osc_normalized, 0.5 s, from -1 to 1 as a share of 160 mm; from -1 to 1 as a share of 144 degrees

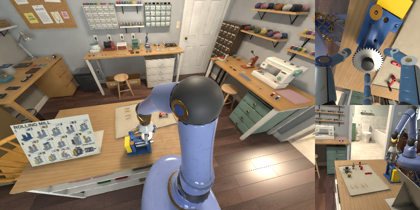R 360 146 160, 0 0 -100, 99 -10 0, 87, tips 0 -52 147, 44 26 147, -45 26 147. Base. Camera 19 137 784, 69 -12 -72, -17 -98 0

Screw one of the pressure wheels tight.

[0.000, 0.000, 0.000, 0.000, 0.000, 0.000, 0.18, 0.000, 0.107, 0.000, -0.089, -0.051, 0.000, 0.088, -0.051, 0.000, 0.000, 0.000, 0.000]
